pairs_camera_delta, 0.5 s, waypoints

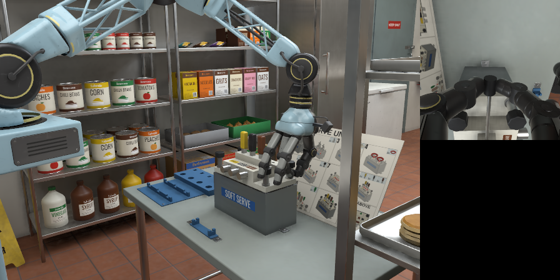R 237 83 1029, -3 98 21, -83 10 -55, 11, tips 0 -18 175, 30 94 176, 0 16 177, -30 96 176. Base. Camera 527, -3 -97 -23

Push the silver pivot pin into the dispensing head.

position x=-8 y=-3 z=+11 rotation rx=+0.0 ry=+0.0 rz=+0.1 grip=-11 thumb thumb_x=+0 thumb_y=+18 thumb_z=-8 index index_x=+0 index_y=+1 index_z=+0 middle middle_x=+0 middle_y=-27 middle_z=-13 ring ring_x=+0 ring_y=+1 ring_z=+0 | base forward=+0 left=+0 turn_left=+0.0
